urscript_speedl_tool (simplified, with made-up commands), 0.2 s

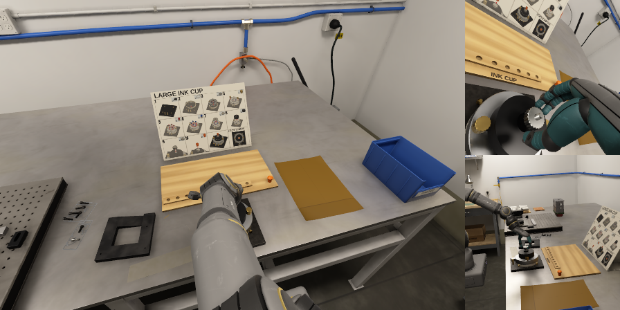R 1 548 405, -1 100 0, 41 0 91, 36, tips 12 15 104, 20 64 105, 5 64 105. Base. Camera 660, 0 65 76, 100 0 0

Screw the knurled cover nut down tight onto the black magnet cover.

speedl(in_tool([-0.006, -0.001, 0.007, 0.01, 0.00, -1.47]), a=5)
rq_move(140)
set_thumb([0.000, 0.000, 0.000])
set_index([0.000, 0.000, 0.000])
set_middle([0.000, 0.000, 0.000])
set_base([0.000, 0.000, 0.00])
